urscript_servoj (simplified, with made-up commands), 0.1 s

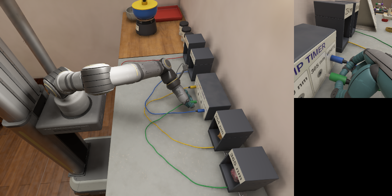R joints -140 -61 -116 99 65 -79 -10, 607 -53 35, 64 -2 -77, -3 -100 0, 4, tips 15 25 91, 16 46 92, 5 38 53. Torso joints 523. Base. Camera 409 -506 631, -1 65 -76, 100 -6 -6
servoj([-2.4472, -1.0706, -2.0167, 1.7301, 1.1271, -1.3870, -0.1724])
rq_move(243)
set_thumb([0.015, 0.025, 0.091])
set_index([0.016, 0.046, 0.092])
set_middle([0.005, 0.038, 0.053])
set_torso([0.523])
set_base([0.000, 0.000, 0.0000])

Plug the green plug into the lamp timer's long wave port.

servoj([-2.4567, -1.0815, -2.0248, 1.7158, 1.1185, -1.3812, -0.1728])
rq_move(255)
set_thumb([0.016, 0.031, 0.088])
set_index([0.018, 0.035, 0.085])
set_middle([0.005, 0.038, 0.052])
set_base([0.000, 0.000, 0.0001])
